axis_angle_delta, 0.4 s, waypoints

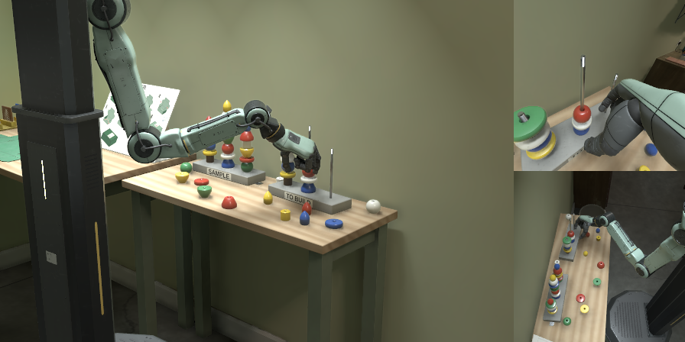R 511 -378 123, 40 19 -90, 43 -90 0, 45, tips 20 12 149, 20 98 150, 8 54 84, -13 49 76. Camera -1237 -1545 738, 76 59 -28, 61 -79 0

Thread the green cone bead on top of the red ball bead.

position: -6.1 10.9 -0.4; rotation: 0.16 -0.08 0.98 27.4; gripper: 4.7; thumb: 0.0 -0.1 0.0; index: 0.0 0.3 0.0; middle: 0.0 -0.1 0.6; ring: 0.0 0.0 0.3
